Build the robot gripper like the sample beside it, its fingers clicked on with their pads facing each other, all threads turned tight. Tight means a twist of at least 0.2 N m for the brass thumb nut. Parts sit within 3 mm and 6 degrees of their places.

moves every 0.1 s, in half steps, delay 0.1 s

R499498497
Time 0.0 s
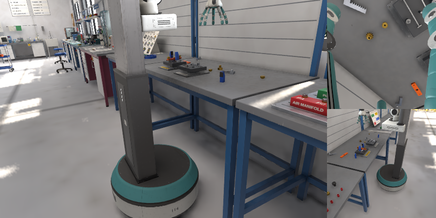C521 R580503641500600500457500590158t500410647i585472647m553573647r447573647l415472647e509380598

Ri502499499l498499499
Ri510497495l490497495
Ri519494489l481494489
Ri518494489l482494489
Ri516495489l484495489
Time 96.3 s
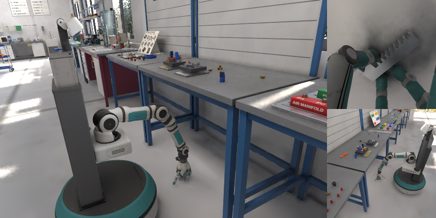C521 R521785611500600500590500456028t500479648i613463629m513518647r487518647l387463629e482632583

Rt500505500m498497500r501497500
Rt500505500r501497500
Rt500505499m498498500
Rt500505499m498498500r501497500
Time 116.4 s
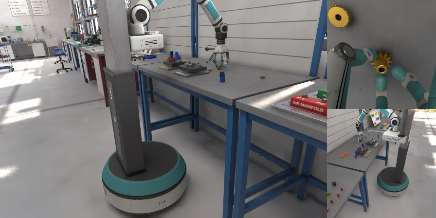C521 R596576653500600500592500540031t500476646i613463629m514519647r486519647l387463629e531440626

Rt500505500m497496500r503496500
Rt500505500m497496500r503496500
Rt500505500m497496500r503496500
Rt500505500m497496500r503496500
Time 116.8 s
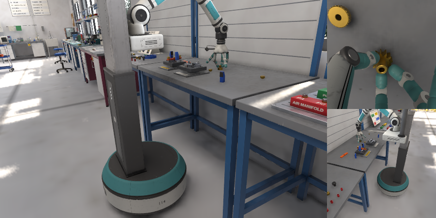C521 R596576653500600500592500540020t500482647i613463629m511515647r490514647l387463629e531440626

Rt500505500m497496500r503496500
Rt500501499m499499499r501499499
Rt500504497m497496497r503496497l501501501
Rt500508495i496501503m495493495r505493495l505502504
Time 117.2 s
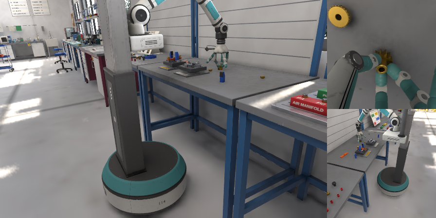C521 R596576653500600500592500540013t500486647i613463629m509512648r491512648l387463629e531440626

Rt500511493i493502506m494492494r506491494l506502505
R498492499t500511494i492503507l506502505
R494468498i494502505m494493495l506502505
R489442496l506502505
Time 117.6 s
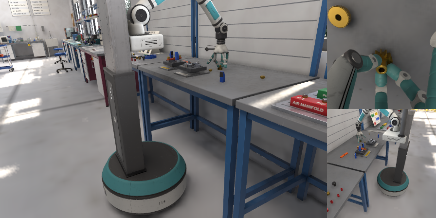C521 R596576653500600500592500540011t500487646i604466637m508511646r492511646l393465634e531439626

R468424487i497501502r507493495l506502504
R444422479l506502504
R424430474500502500500l507502504
R415446470i498501501l507502504
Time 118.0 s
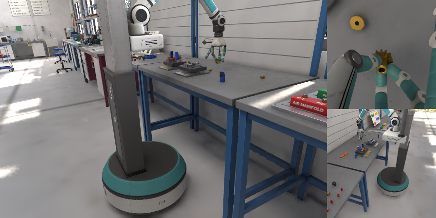C521 R589562651500600500592500540011t500487646i600467640m508511646r492511646l400468639e522427622

R408460467i497501502l507502504
R406468466500502500500i497501502l507502504
R403474467i497501502
R401480467
